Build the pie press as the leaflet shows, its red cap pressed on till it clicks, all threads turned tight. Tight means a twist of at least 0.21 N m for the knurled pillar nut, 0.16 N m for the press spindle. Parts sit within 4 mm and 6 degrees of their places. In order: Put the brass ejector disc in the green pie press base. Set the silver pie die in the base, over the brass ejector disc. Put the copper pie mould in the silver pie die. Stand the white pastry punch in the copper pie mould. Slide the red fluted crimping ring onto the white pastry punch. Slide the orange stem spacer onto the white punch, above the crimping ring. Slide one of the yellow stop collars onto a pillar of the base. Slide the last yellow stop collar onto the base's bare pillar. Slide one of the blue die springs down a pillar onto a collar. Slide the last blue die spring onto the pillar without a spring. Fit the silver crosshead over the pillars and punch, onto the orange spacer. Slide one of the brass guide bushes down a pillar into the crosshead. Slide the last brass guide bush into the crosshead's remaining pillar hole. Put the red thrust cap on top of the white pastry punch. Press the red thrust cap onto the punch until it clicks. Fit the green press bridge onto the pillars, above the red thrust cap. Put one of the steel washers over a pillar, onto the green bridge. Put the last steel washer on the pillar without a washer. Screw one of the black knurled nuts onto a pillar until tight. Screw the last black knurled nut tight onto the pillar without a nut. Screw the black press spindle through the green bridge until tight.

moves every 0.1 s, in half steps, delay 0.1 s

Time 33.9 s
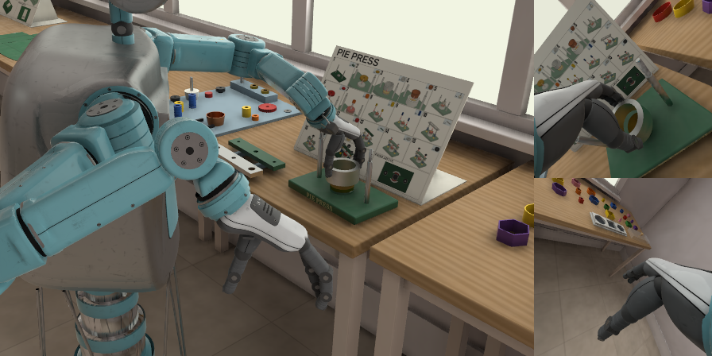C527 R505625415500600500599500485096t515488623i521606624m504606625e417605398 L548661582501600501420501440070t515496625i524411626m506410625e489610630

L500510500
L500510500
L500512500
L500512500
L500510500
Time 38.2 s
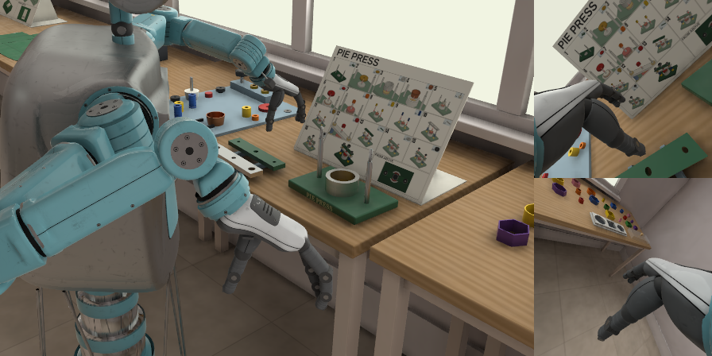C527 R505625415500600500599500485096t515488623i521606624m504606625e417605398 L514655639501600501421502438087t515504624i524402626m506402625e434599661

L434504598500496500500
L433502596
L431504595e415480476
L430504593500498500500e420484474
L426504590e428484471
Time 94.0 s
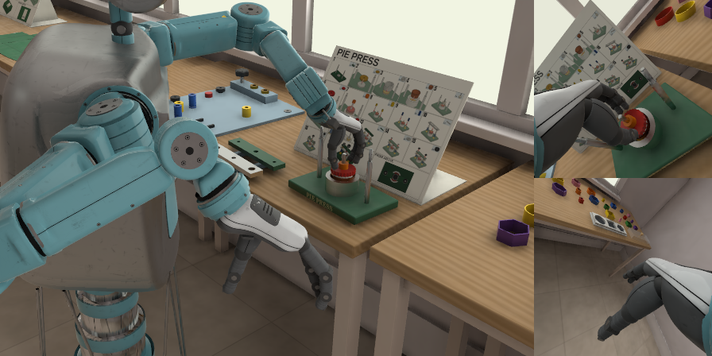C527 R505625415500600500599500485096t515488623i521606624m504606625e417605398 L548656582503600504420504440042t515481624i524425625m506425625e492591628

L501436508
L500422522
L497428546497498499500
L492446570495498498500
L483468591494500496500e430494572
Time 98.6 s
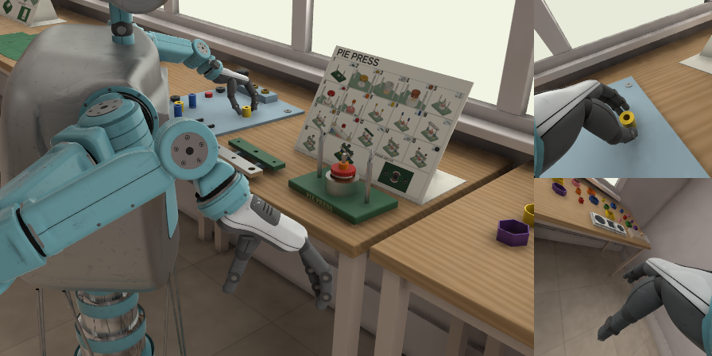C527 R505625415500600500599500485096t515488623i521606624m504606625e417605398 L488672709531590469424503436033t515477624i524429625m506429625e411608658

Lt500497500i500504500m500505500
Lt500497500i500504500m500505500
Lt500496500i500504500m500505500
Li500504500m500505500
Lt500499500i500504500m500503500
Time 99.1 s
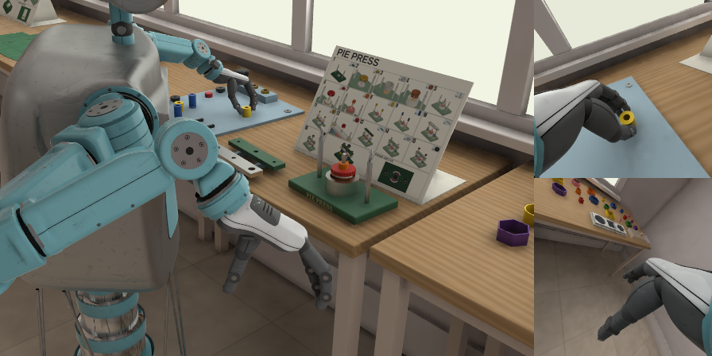C527 R505625415500600500599500485096t515488623i521606624m504606625e417605398 L488672709531590469424503436023t515473624i524434625m506436626e411608658

Lt500501500i500504500m500500499
Li500505500
Lt500495499i499500500m500503499
Lt501490498i499501499m500506499
Lm500505499
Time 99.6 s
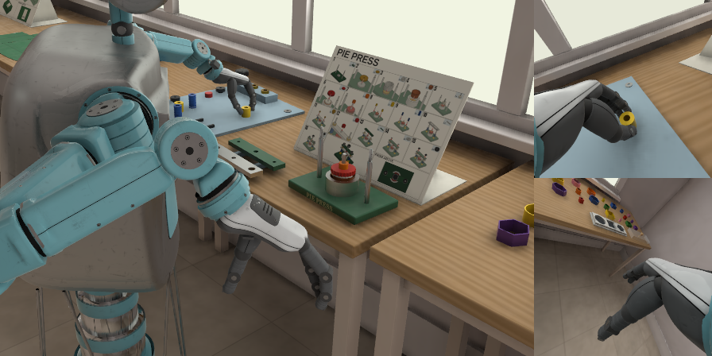C527 R505625415500600500599500485096t515488623i521606624m504606625e417605398 L488672709531590469424503436022t515474624i524437626m506437625e411608658

L501490497t500491498i500503499
L503470497t500491498m500505498
L508448484t500490498i499504499m500506498
L523430465
L535428443
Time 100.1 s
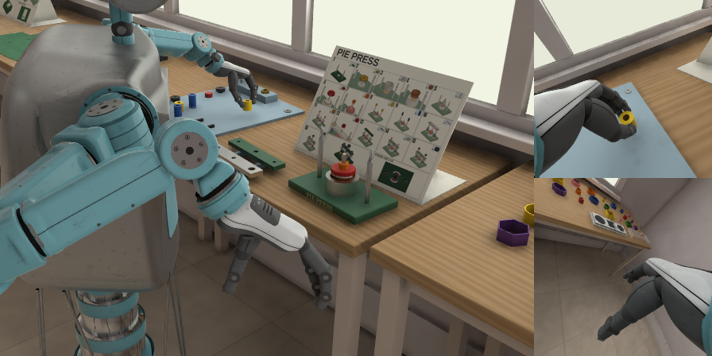C527 R505625415500600500599500485096t515488623i521606624m504606625e417605398 L490665707531590469424503435021t516472624i524437625m506437626e409607657

L545436426t500489497i500504499m500507497
L552448414t500488497i500505499e486488497
L556456408498502501500t500487497m500508497e493490499
L557462406e503490503
L557468406e510490504
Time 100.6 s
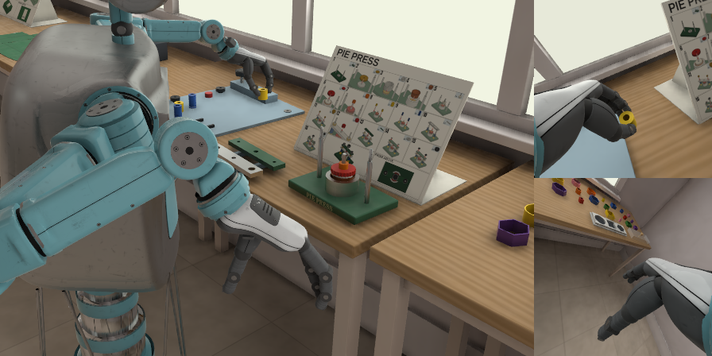C527 R505625415500600500599500485096t515488623i521606624m504606625e417605398 L504649683530590469423503436020t516472624i524437625m507437625e403602656

L554468405499502498500
L554468405
L553468403
L553468403498502501500
L551468402
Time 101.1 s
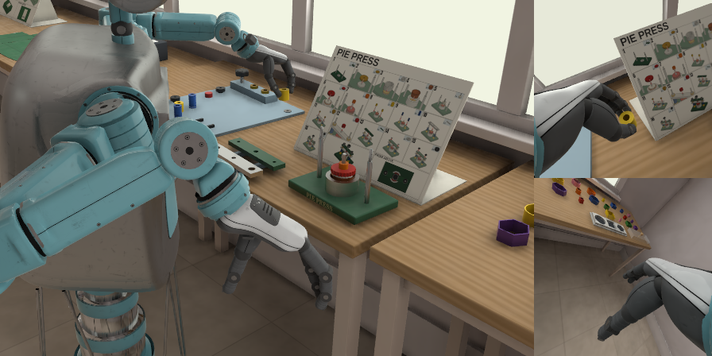C527 R505625415500600500599500485096t515488623i521606624m504606625e417605398 L518641658530590468422504437020t516472624i524437625m507437625e411599659

L548468401497502499500
L546468401
L546470400500502500500
L543468398500502500500
L540468397
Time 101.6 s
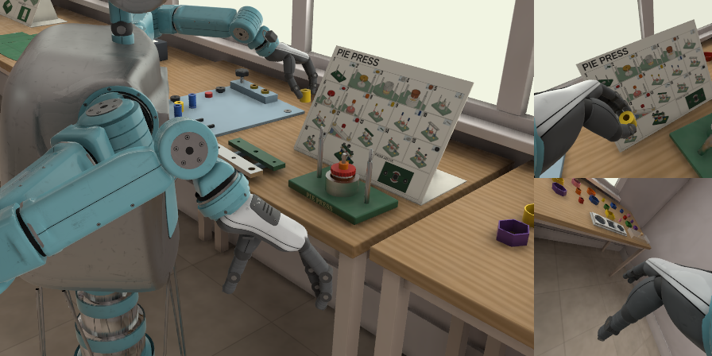C527 R505625415500600500599500485096t515488623i521606624m504606625e417605398 L530633631529590467421503438020t516472624i524437625m507437626e429594661

Re501500502 L536470397500502500500e588470494
L530476393e591466489
L522484399500502500500e584470483
L510498407
L502510430
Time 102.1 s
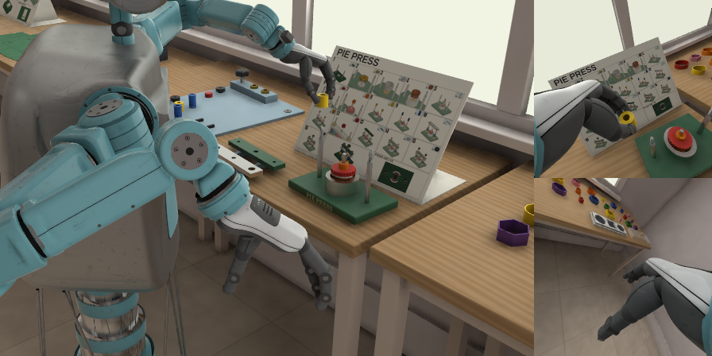C527 R505625415500600500599500485096t515488623i521606624m504606625e418605398 L537627604529590467421504439020t516472624i524437625m507437626e451587658

L498524458
L496524480
hold
hold
hold
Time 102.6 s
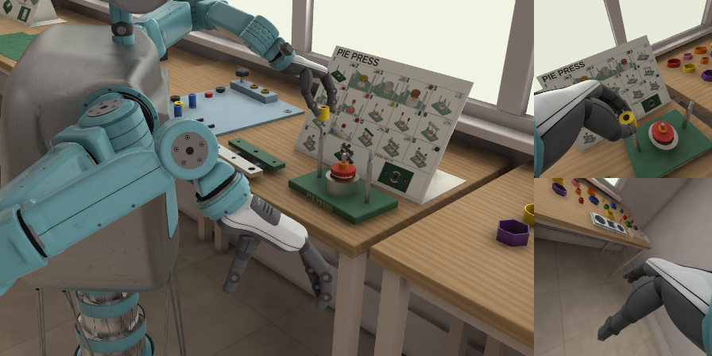C527 R505625415500600500599500485096t515488623i521606624m504606625e418605398 L536631598529590467420503439020t516472624i524437625m507437626e456588656

L500504500
L500508500503500503500
L500510500506500504500
L500510500508500503500
L500512500
L500512500503502501500
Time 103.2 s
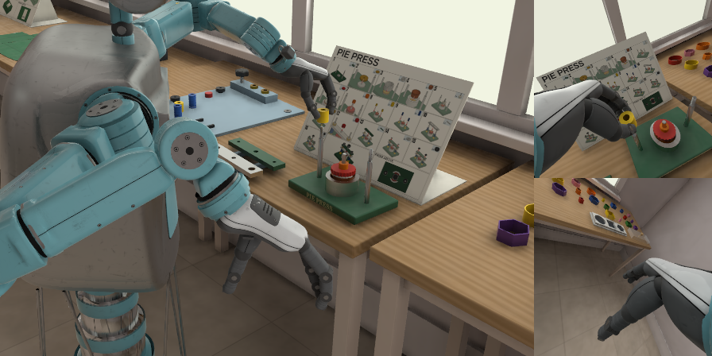C527 R505625415500600500599500485096t515488623i521606624m504606625e418605398 L536634599527592471420504440020t516472624i524437625m507437626e458588656

L500512500
L500510500
L500510500
L500512500i499504499
L500512500m499509496
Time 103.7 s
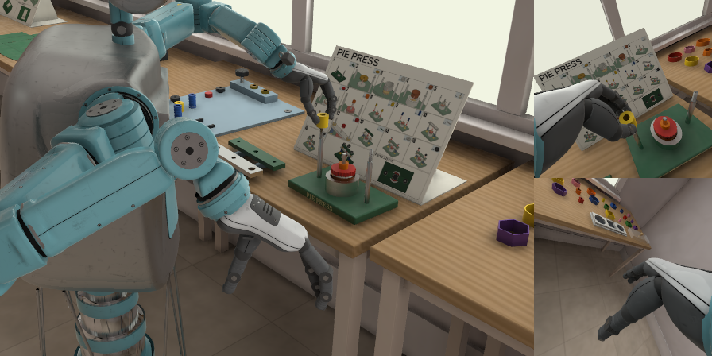C527 R505625415500600500599500485096t515488623i521606624m504606625e418605398 L536637599527592471420504440020t516472624i524437625m507437626e458589656

L500512500
L500512500
L500512500
L500512500
L500512500
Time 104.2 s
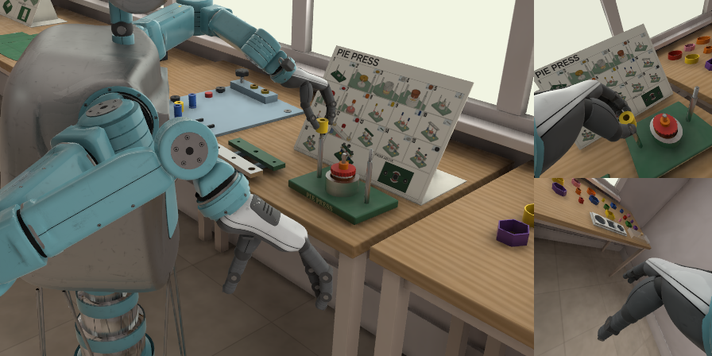C527 R505625415500600500599500485096t515488623i521606624m504606625e418605398 L536640599527592471420504440020t516472624i524437625m506437625e458590656

L500510500
L500510500
L500512500
L500512500e502496499
L500512500
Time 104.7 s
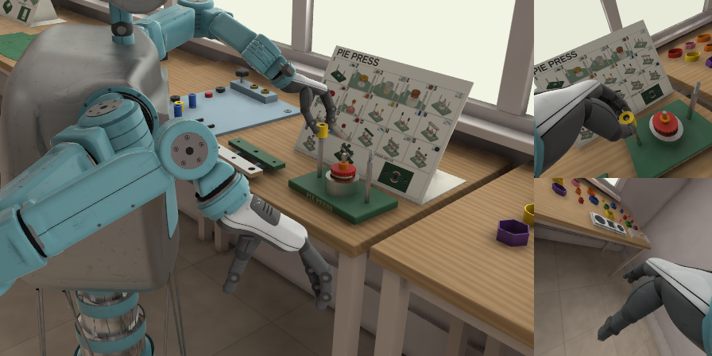C527 R505625415500600500599500485096t515488623i521606624m504606625e418605398 L536643599526592471420504440020t516472624i524437625m506437625e458591656

L500510500
L500510500
L500506500t499488497
hold
hold
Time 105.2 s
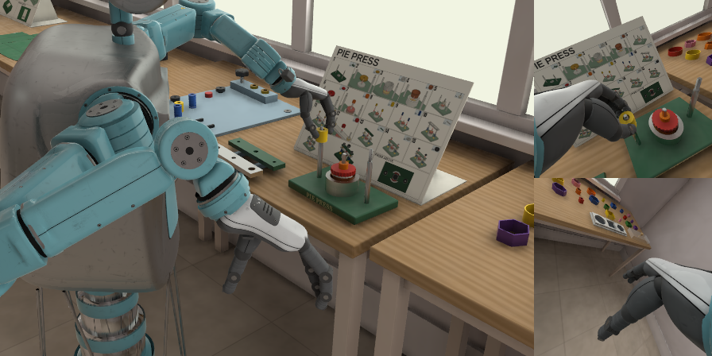C527 R505625415500600500599500485096t515488623i521606624m504606625e418605398 L536645599527592471420504440020t516472624i524437625m506437625e459592655

L498504501
L498520501501498502500
L498540501
L500554500
L500562500
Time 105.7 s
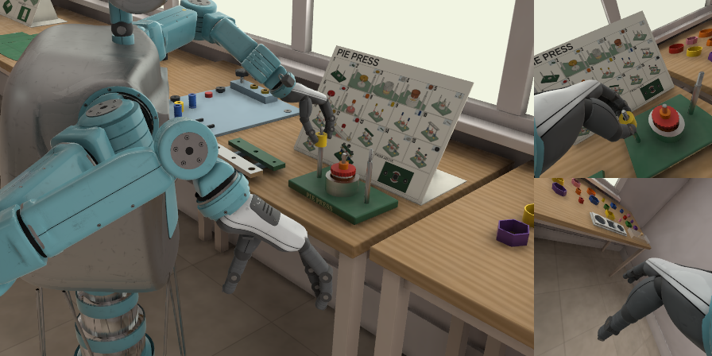C527 R505625415500600500599500485096t515488623i521606624m504606625e418605398 L536649599526592472420504440020t515472624i524437625m506437625e460593655

L500566500
L498566501
L498558501e510520494
L500546500
L500524500
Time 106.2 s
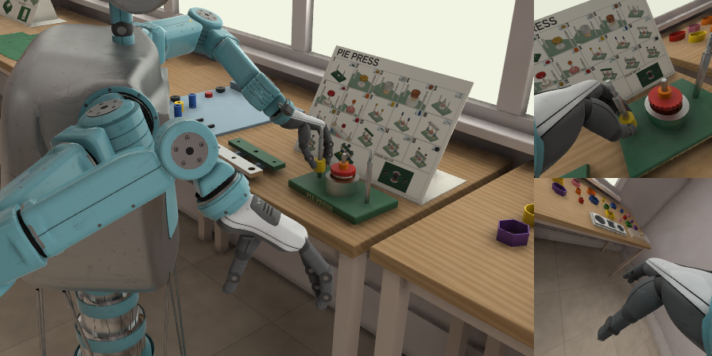C527 R505625415500600500599500485096t515488623i521606624m504606625e418605398 L536667599526592472420504440020t515472624i524437625m506437625e463601653

L498508501
hold
hold
Lt499491497i500502499m500507497
Lt500497499i500501500m500502499
Lt500501500i500499500m500499500
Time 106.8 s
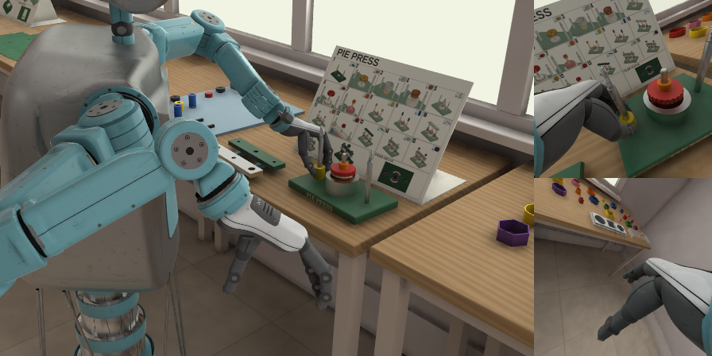C527 R505625415500600500599500485096t515488623i521606624m504606625e418605398 L535669599526592472420504440020t515472624i524437625m506437625e463602653

Lt500501500i500499500m500499500
Lt500502500i500498500m500498500
Lt500502500i500498500m500498500
Lt500505500i500494500m500494500
Lt500508500i500490500m500490500
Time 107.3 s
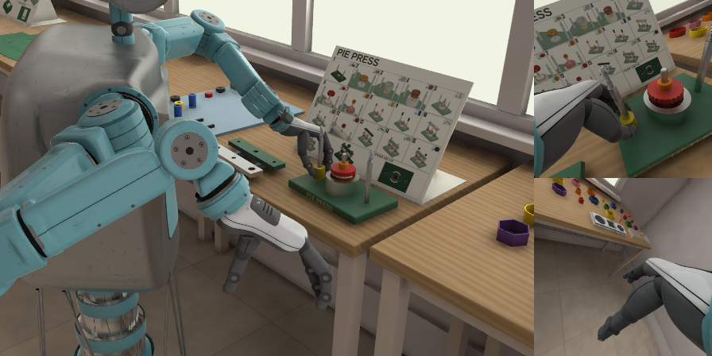C527 R505625415500600500599500485096t515488623i521606624m504606625e418605398 L535669599526592472420504440025t516475624i524435625m506434625e463602653

hold
Lt500504500
hold
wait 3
L502498499
L502496499
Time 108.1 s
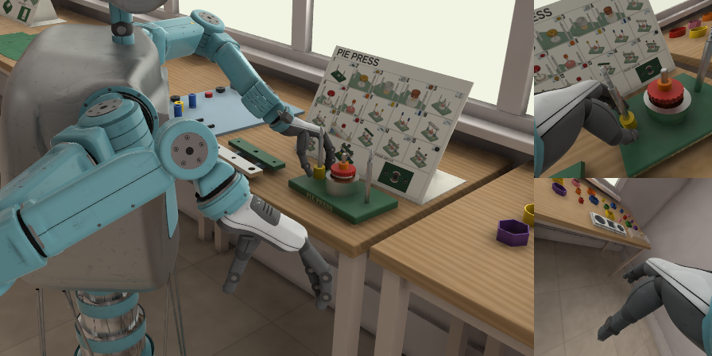C527 R505625415500600500599500485096t515488623i521606624m504606625e418605398 L535669599526592472420504440042t515482624i524425625m506424626e463602653

L500492500
L498476501
L500456500
L500426500
L499404498e486454508
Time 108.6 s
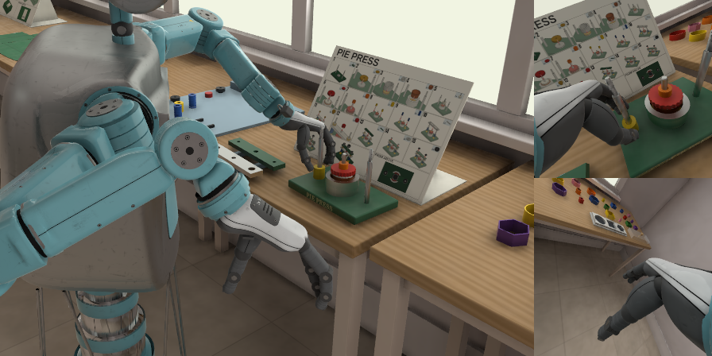C527 R505625415500600500599500485096t515488623i521606624m504606625e418605398 L535662599526592472420504440042t515482624i524425625m506424626e461598655

L500394500
L500398500
L499416509503500501500
L495438524503502503500
L483462550506504504500
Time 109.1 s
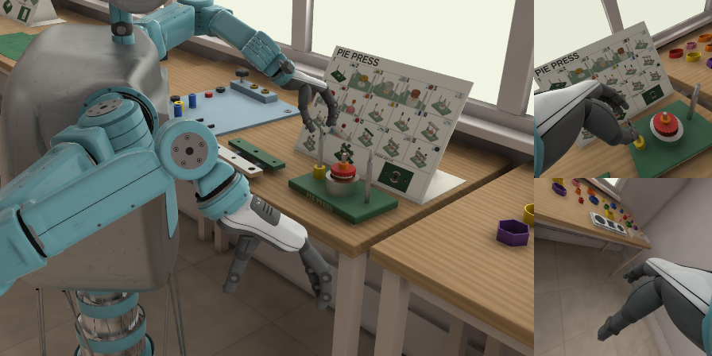C527 R505625415500600500599500485096t515488623i521606624m504606625e418605398 L535639599526592472420504440042t515482624i524425625m506424626e458589656

L470480575509508507500
L456496589512510508500
L447504593515510509500
L439514589515510511500
L435518589515512511500
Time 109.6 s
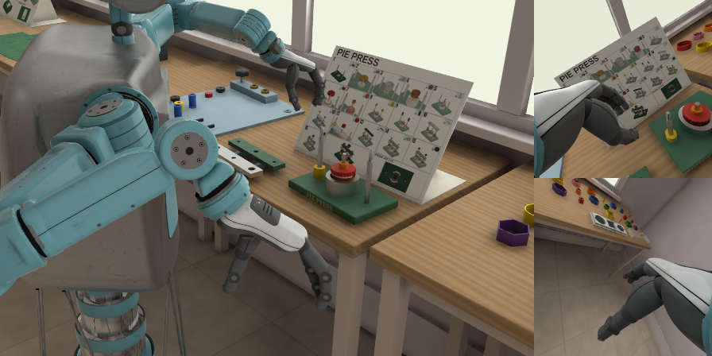C527 R505625415500600500599500485096t515488623i521606624m504606625e417605398 L525634621518596480416504446042t515482624i524425625m506424626e433593661

L431520586517512510500
L431520584519512510500
Re499500498 L430520582519514510500e411532482
L427520581519514510500
L426520579519514510500
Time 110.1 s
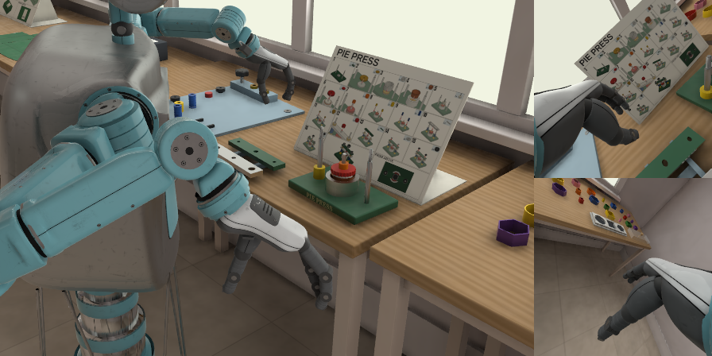C527 R505625415500600500599500485096t515488623i521606624m504606625e417605398 L506640644508600494410504457042t515482624i524425625m506424626e408601658

L425520580522512511500
L424520578522512511500e427522465
L424520578521514509500
L423520576520514507500
L423520576522514506500
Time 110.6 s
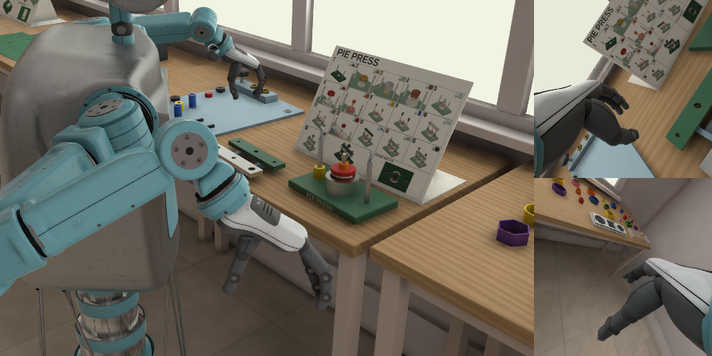C527 R505625415500600500599500485096t515488623i521606624m504606625e417605398 L486645666500599512405504469042t515482624i524425625m506424626e389605649

L420520575522514506500e446508457
L420520575522512506500e450510457
L420520575522512506500e456506460
L420522575521512504500e464498465
L418522574519512505500e469504467
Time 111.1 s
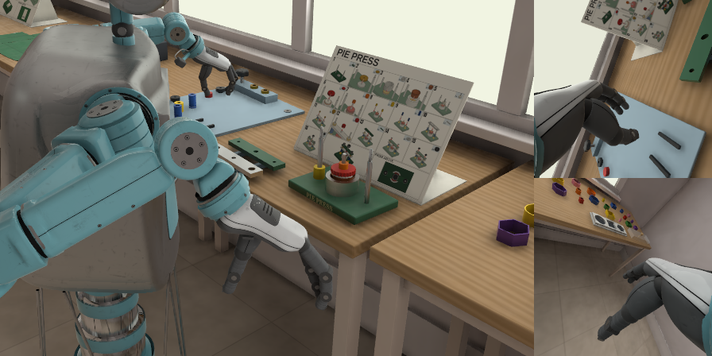C527 R505625415500600500599500485096t515488623i521606624m504606625e418605398 L467650685498596529402504480042t515482624i524425625m506424626e378606640

L418524574519512505500e475508471
L420526573519512503500e481514475
L419532572519510503500e487520479
L427540564516508502500e497530486
L440546554512508502500e503534492
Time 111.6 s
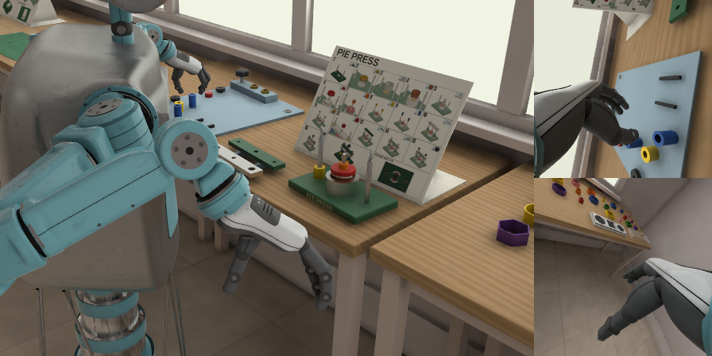C527 R505625415500600500599500485096t515488623i521606624m504606625e417605398 L444657707499589546400504491042t515482624i524425625m506424626e372611632

L460544535509506501500e508532499
L480536519e506522498
L492522507503500501500e504512500
hold
hold
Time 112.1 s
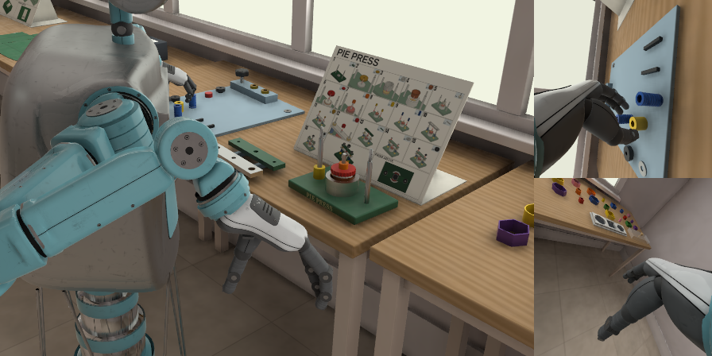C527 R505625415500600500599500485096t515488623i521606624m504606625e417605398 L437666714501586550400504495042t515482624i524425625m506424626e373616632

hold
L500512506
L501524513
L502530514499500503500
L502526514
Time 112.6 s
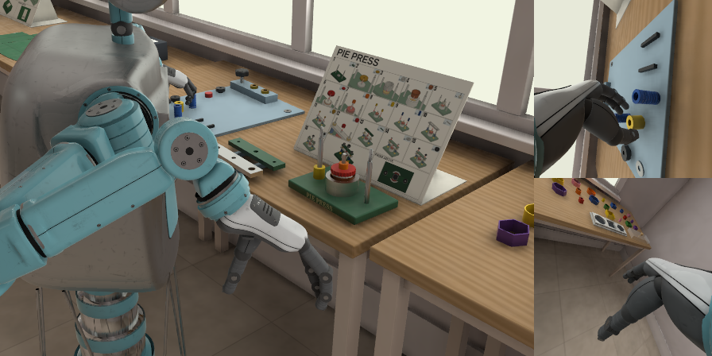C527 R505625415500600500599500485096t515488623i521606624m504606625e417605398 L436669715501586550400504495042t515482624i524425625m506424626e374617632

L500514511
hold
L500500500
hold
Lt500496500i500503500m500503500
Lt500493500i500505500m500505500
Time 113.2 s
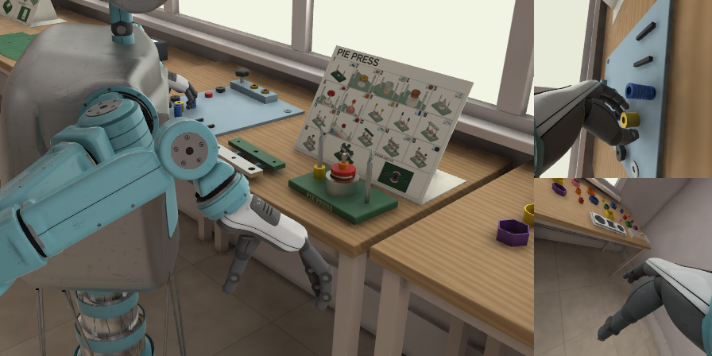C527 R505625415500600500599500485096t515488623i521606624m504606625e417605398 L437672717500587550400503495042t515482624i524425625m506424626e376619634

Li500505500m500505500
Lt500495500i500505500m500505500
Lt500496500i500505500m500505500
Lt500496500i500505500m500505500
Lt499496500i500505500m500506500
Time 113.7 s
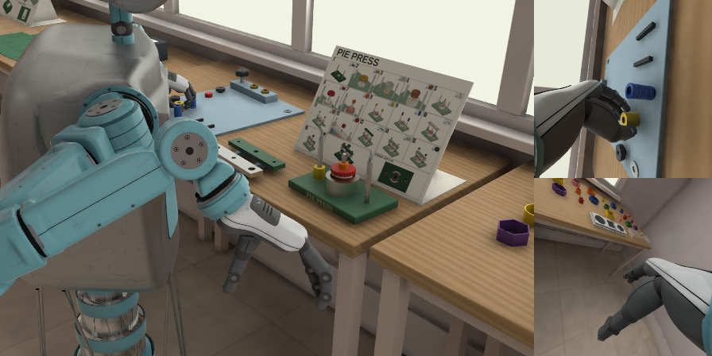C527 R505625415500600500599500485096t515488623i521606624m504606625e417605398 L437672717500587550400503495025t516473625i524433625m506433626e376619634

Lt499496500i500505500m500506500
Lt500501500i499503500m500501500
Lt501494498i499502499m500502498
Lt501488497i499503499m500504498
Lt502484496i499505498m500506497
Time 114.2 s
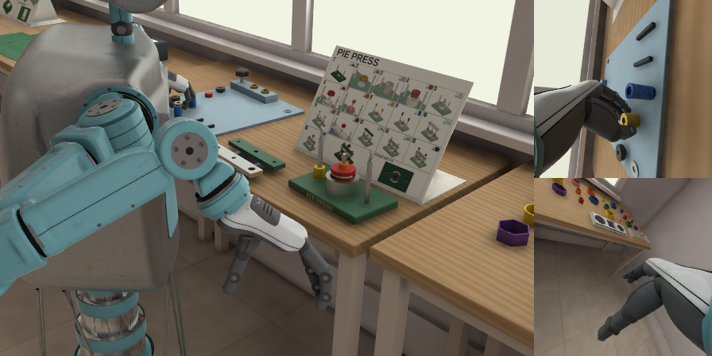C527 R505625415500600500599500485096t515488623i521606624m504606625e417605398 L437672717500587550400503495022t515473624i524436625m506435625e376619634

L500496500t501486496
L501480497i499507498m500507498
L506458493
L524442479
L543434463500498500500
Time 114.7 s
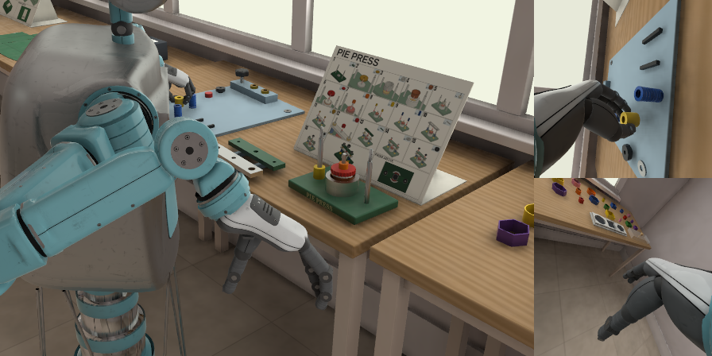C527 R505625415500600500599500485096t515488623i521606624m504606625e417605398 L439665715500587550400503495020t515471624i524436625m507436625e375614634

L563440447499496498500e489464500
L575452435499496498500e494476500
L584464429500496500500e504486509
L587472426500496500500e510494515
L588476425499494498500e521506524
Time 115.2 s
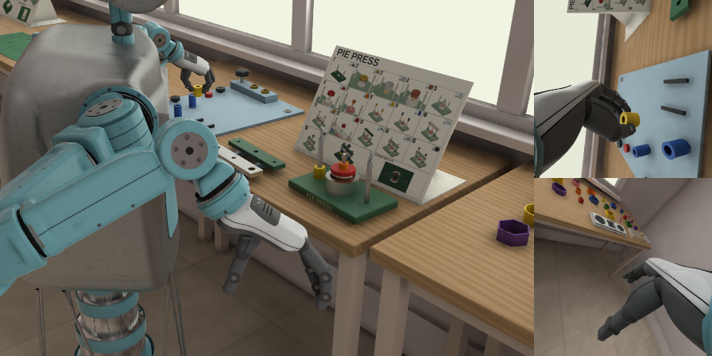C527 R505625415500600500599500485096t515488623i521606624m504606625e417605398 L456653700498586550400502492020t515471624i524436625m507436625e374608635

L586480424499494498500e530508531
L586480424499494498500e543508537
L585480422e552506544
L585480422500494500500e567498553
L583480423498494501500e582488558
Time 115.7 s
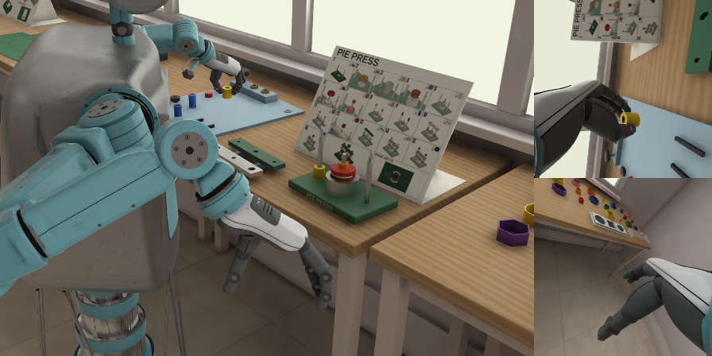C527 R505625415500600500599500485096t515488623i521606624m504606625e418605398 L480647678496586550401503486020t515471624i524436625m507436625e387609646

L585480422497494499500e590478558
L583480421499494498500e604468555
L582480419500494500500
L582480419500494500500
L582480419500494500500
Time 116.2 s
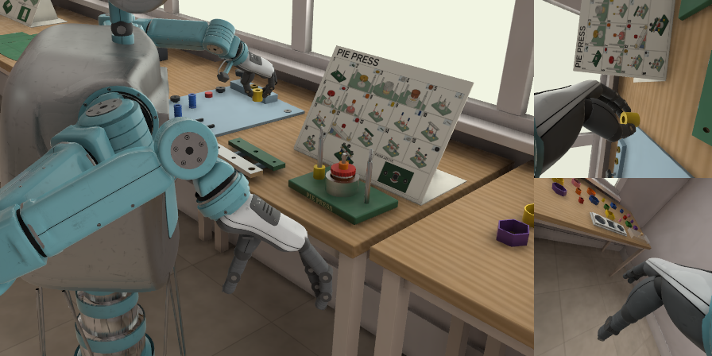C527 R505625415500600500599500485096t515488623i521606624m504606625e417605398 L502642657493586550402504481020t515471624i524436625m507436625e416600660

L581480418500494500500
L580480416497494499500
L578480416497494499500e643446479
L578478416500494500500e637448464
L578478415502494499500e628452453
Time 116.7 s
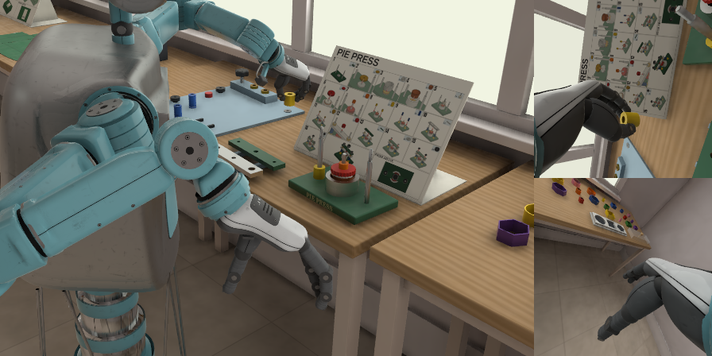C527 R505625415500600500599500485096t515488623i521606624m504606625e418605398 L523636635490587549403504475020t515471624i524436625m507436625e453585657

L574480412500496500500e619462441
L574480410500496500500e609466432
L571480409500494500500
L571478409499494498500
L566478408499496498500
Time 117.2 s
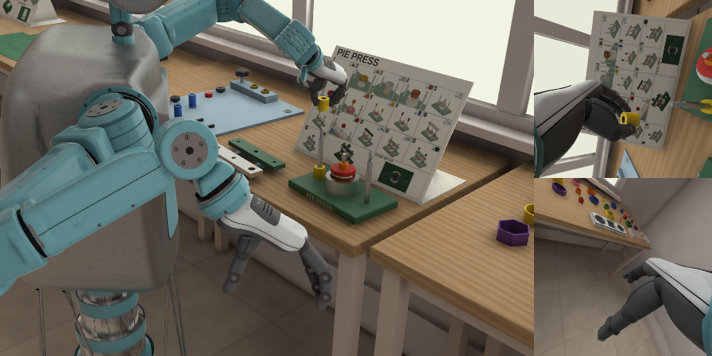C527 R505625415500600500599500485096t515488623i521606624m504606625e418605398 L542631611487587549405504469020t515471624i524436625m507436625e481577638

L563480405499496498500
L559480401500496500500e568490401
L556480400500496500500e560488394
L549484396501496497500
L540490395501496497500
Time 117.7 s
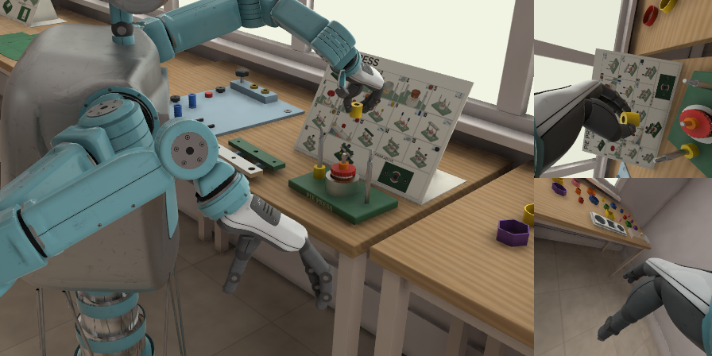C527 R505625415500600500599500485096t515488623i521606624m504606625e418605398 L555627587485586548406503465020t515471624i524436625m507436625e495575618

L527502401499496498500
L517514413
L506524441500498500500
L501528470e508512467
L500520489
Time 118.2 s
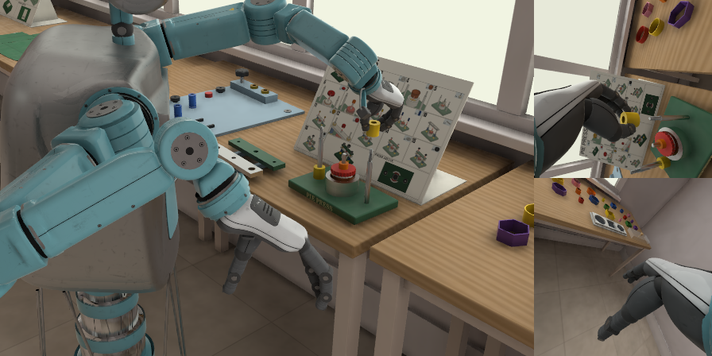C527 R505625415500600500599500485096t515488623i521606624m504606625e418605398 L560630565484586548407504462020t515471624i524436625m507436625e503579593

L499508498
hold
hold
L500500500
L500504500497500499500
L498508501495500498500
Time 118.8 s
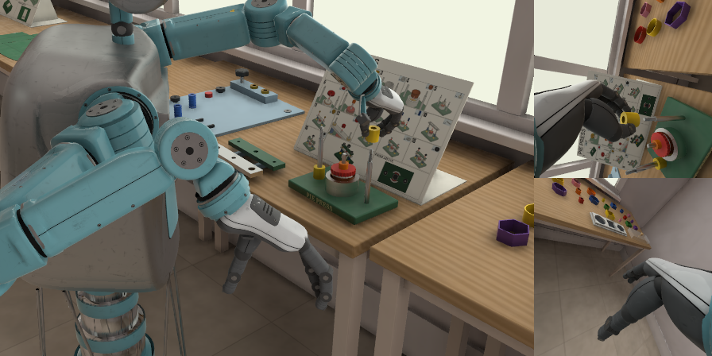C527 R505625415500600500599500485096t515488623i521606624m504606625e418605398 L560631565485587547407504462020t515471624i524436625m507436625e503580593

L499510503494500496500
L499512503495500498500
L500512500497500499500t502488497m499507497
L500512500
L500512500
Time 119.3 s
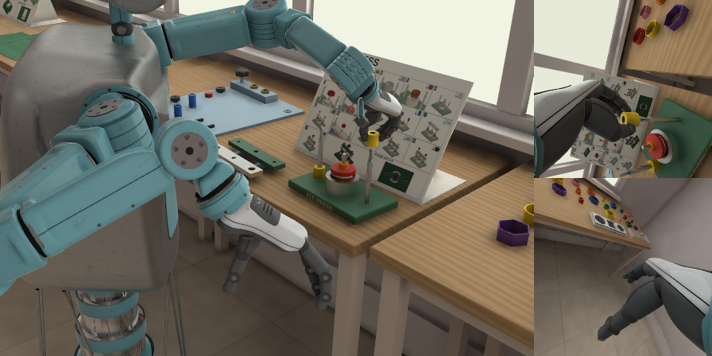C527 R505625415500600500599500485096t515488623i521606624m504606625e418605398 L560634565486589544407504462020t516471624i524436625m506436625e503581595

L500512500497500499500
L500512500
L500512500500500500500
L500512500
L500510500
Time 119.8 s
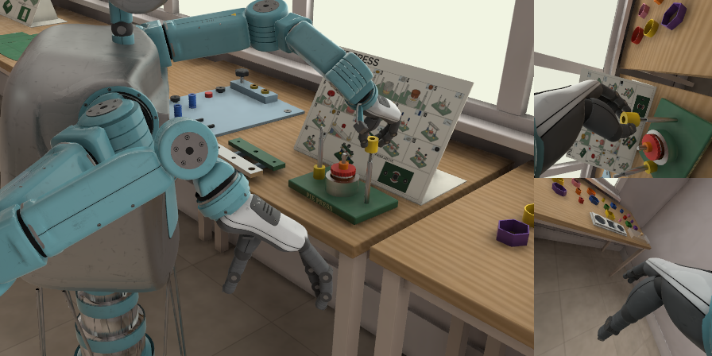C527 R505625415500600500599500485096t515488623i521606624m504606625e418605398 L560638565486589544407504462020t516471624i524436625m506436625e504583596

L500510500
L500512500
L500512500
L500512500
L500512500t500488497m500506498
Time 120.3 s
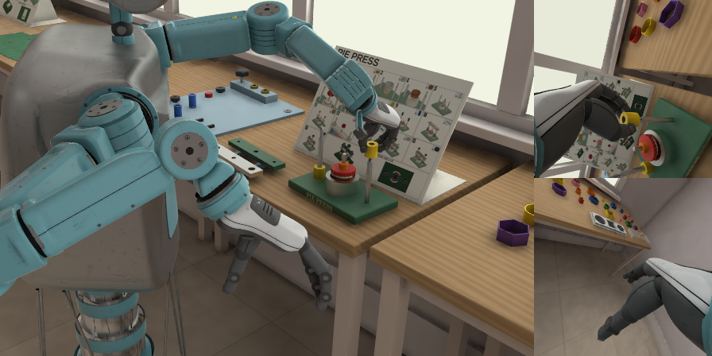C527 R505625415500600500599500485096t515488623i521606624m504606625e418605398 L560640565486589544408504462020t516471624i524436625m506436625e504585596

L500512500
L500512500
L500512500
L500512500
L500512500
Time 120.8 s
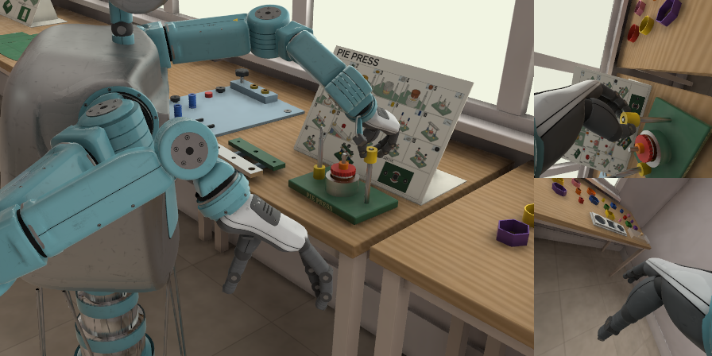C527 R505625415500600500599500485096t515488623i521606624m504606625e418605398 L560644565486589544408504462020t515471624i524436625m506436625e504587595

L500508500
hold
hold
L500520500
L500542500e502516495
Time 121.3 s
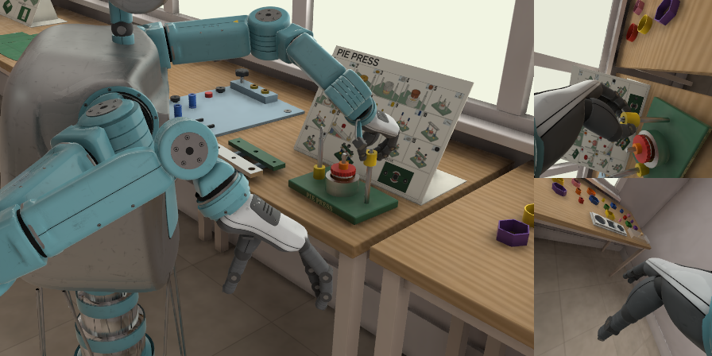C527 R505625415500600500599500485096t515488623i521606624m504606625e418605398 L560646565486589544408504462020t515471624i524436625m506436625e504588595

L500558500
L500562500
L499566498
L500566500
L500558500
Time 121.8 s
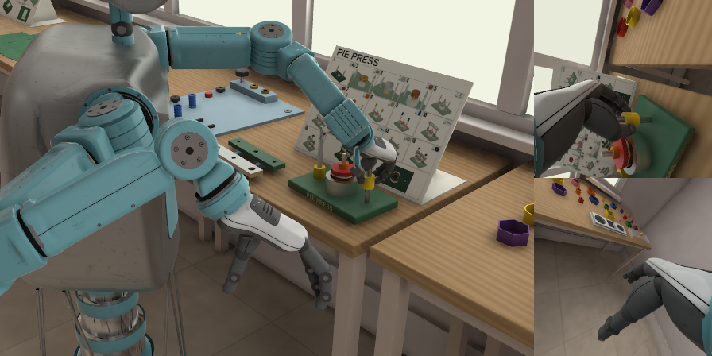C527 R505625415500600500599500485096t515488623i521606624m504606625e418605398 L560663565486589544408504462020t515471624i524436625m506436625e505597593

L500546500
L499526498
hold
L500500500
hold
